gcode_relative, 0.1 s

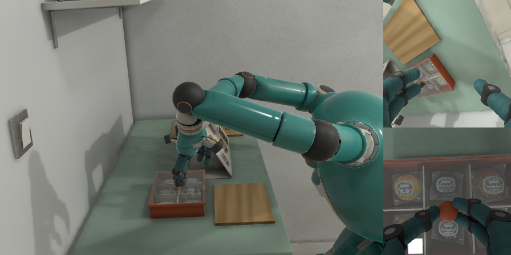R 590 153 74, 34 3 -94, 8 -100 -1, 16, tips 0 -18 145, 12 15 146, -12 16 146. L 511 418 215, 6 -43 -90, 54 77 -33, 72, tips 0 45 145, 12 -44 147, -12 -44 147. Base. Camera 379 1506 671, 11 -95 -30, -99 -10 -6

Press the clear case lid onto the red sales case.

T1 G91 G1 X0.0 Y0.0 Z-1.2 A0.0 B0.0 C0.0 S1.7
T2 G91 G1 X0.0 Y0.0 Z0.0 A0.0 B0.0 C0.0 S72.8
